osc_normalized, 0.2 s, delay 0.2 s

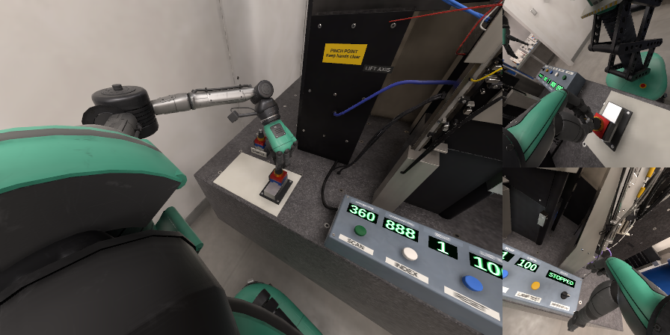R 455 -360 991, 0 0 -100, 100 0 0, 96, tips 15 -12 123, 21 106 124, 4 106 125, -13 107 122, -28 104 102. L 437 305 840, 3 -1 -100, 34 94 0, 2, tips 15 -39 124, 23 -57 126, 6 -55 125, -10 -43 56, -22 -42 51. Base. Head 45 41. Camera 131 60 1256, 42 54 -73, 70 -71 -12

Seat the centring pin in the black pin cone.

[0.000, 0.000, 0.000, 0.000, 0.000, 0.000, -1.00, 0.000, 0.000, 0.000, 0.000, 0.000, 0.000, 0.000, 0.000, 0.000, 0.000, 0.000, 0.000, 0.000, 0.000, 0.000, 0.000, 0.000, 0.000, 0.000, 0.000, 0.000, 0.87, 0.000, 0.016, 0.002, 0.001, -0.018, 0.001, 0.000, -0.016, 0.001, 0.000, 0.000, 0.000, 0.000, 0.000, 0.000, 0.000, 0.000, 0.000, 0.000, 0.000]
